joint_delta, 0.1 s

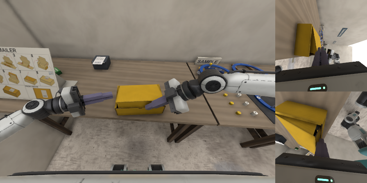R joints 95 57 -107 126 99 -38 145, 381 -53 869, 9 66 -74, -99 -4 -16, 0. L joints -1 67 -18 120 141 -33 17, 417 131 916, 37 -92 -14, 23 -6 97, 3. Torso joints 287. Base. Head 0 49. Camera 147 0 1253, 66 0 -75, 0 -100 0

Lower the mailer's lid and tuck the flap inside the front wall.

R499497497495499496501500 L676460420445440398575497 T499 B500500500
